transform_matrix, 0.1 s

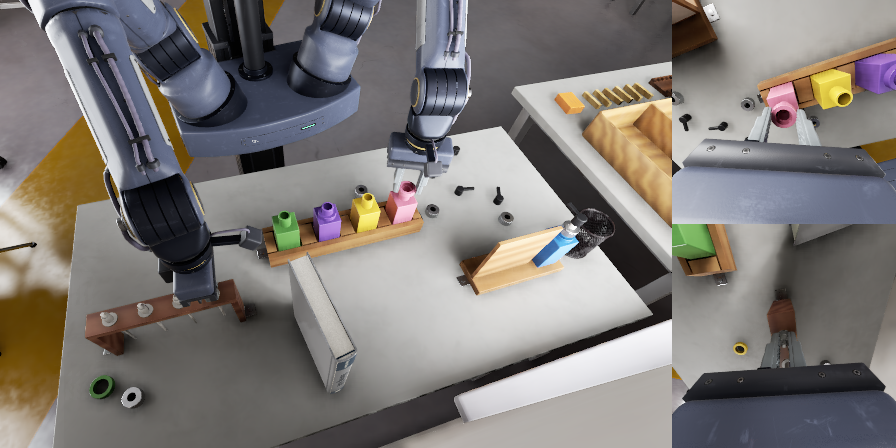R 530 -269 130, 0 0 -100, 98 -20 0, 11. L 476 153 134, 0 0 -100, -52 -86 0, 35. Base. Camera 826 -215 693, -48 28 -83, 44 90 5
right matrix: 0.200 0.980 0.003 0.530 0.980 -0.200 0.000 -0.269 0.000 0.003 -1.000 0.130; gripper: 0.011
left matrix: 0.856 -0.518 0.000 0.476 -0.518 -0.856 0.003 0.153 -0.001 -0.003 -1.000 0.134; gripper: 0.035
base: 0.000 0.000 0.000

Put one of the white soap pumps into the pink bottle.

right gripper: 0.007
left matrix: 0.856 -0.516 0.000 0.475 -0.516 -0.856 0.003 0.153 -0.002 -0.003 -1.000 0.127; gripper: 0.027
